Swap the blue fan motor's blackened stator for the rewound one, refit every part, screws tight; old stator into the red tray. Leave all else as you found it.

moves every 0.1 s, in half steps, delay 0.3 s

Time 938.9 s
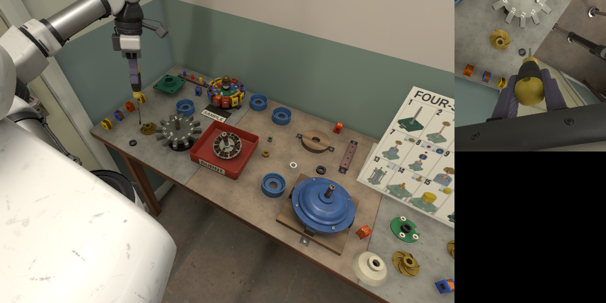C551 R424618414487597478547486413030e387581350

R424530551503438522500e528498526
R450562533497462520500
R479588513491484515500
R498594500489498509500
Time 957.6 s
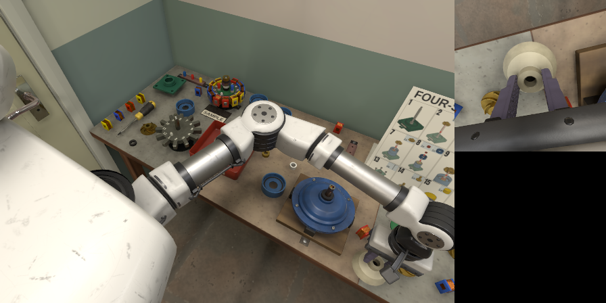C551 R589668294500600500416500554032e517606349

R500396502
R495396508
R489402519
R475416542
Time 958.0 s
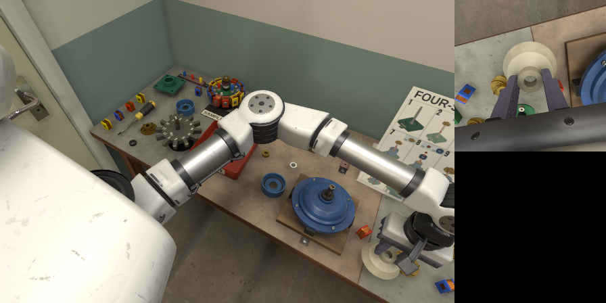C551 R589651294500600500416500554032e516597348

R460436563498500500500
R451462579
R446484587
R444496588
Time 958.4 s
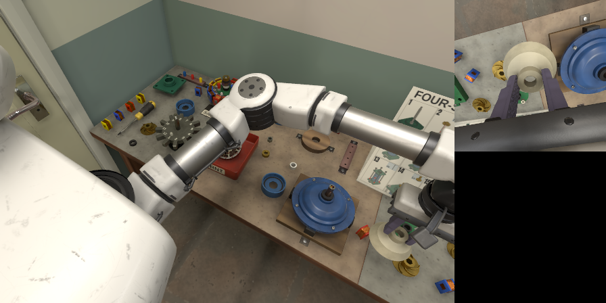C551 R582632304501600500416501554032e509588352

R442500588
R442504588
R446512583
R464536558
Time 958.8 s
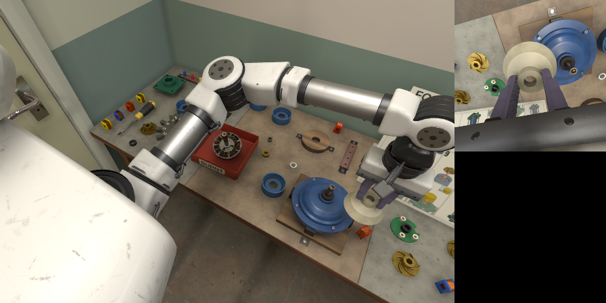C551 R572631320500600500416500555032e494588364

R482558529
R495558508
R498540502
R500524500
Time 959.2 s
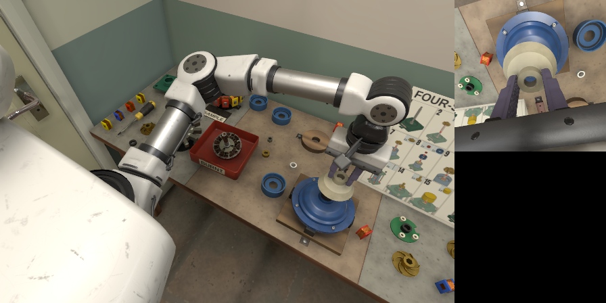C551 R564640333500600500416500554032e483592372

R500518500
R500514498
R500514500
hold
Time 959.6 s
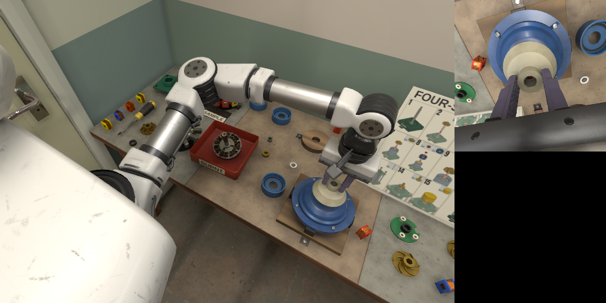C551 R564644333500600500416500554032e483595373

R500510500
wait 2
R500518500
R500528500
R500532500
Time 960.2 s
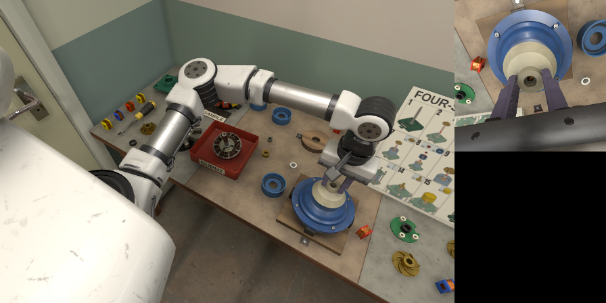C551 R564645333500600500416500554032e483596373

R500530500
R500528500
R500528500
R500526500
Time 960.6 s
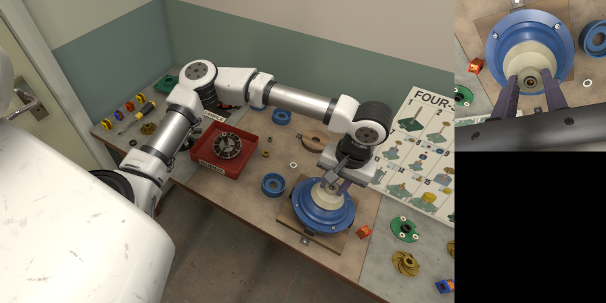C551 R564649333500600500416500554032e483597373

R500524500
R500520500
hold
hold
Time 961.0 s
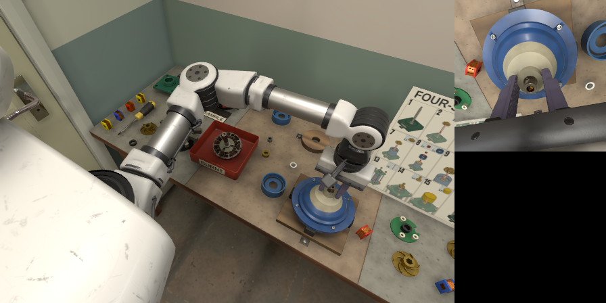C551 R564651333500600500416500554032e483598374

R500514500500500502512
R500508500
hold
R500506500
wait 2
